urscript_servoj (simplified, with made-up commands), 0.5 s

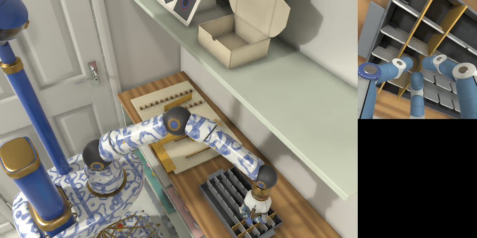R joints 32 55 -37 68 32 66 -153, 426 -459 67, 0 -2 -100, 10 99 -2, 15, tips 0 -16 147, 14 8 146, -13 7 146. Torso joints 539. Base. Camera -97 -723 1126, 41 57 -72, 80 -60 -1
servoj([0.5512, 0.9607, -0.6489, 1.1934, 0.5647, 1.1460, -2.6749])
rq_move(228)
set_thumb([0.000, -0.016, 0.147])
set_index([0.014, 0.008, 0.146])
set_middle([-0.013, 0.007, 0.146])
set_torso([0.539])
set_base([0.000, 0.000, 0.0000])

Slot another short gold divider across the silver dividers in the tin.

servoj([0.5105, 0.8936, -0.6623, 1.2489, 0.5418, 1.1395, -2.6597])
rq_move(225)
set_index([0.013, 0.008, 0.146])
set_middle([-0.015, 0.009, 0.147])
set_base([0.000, 0.000, 0.0001])
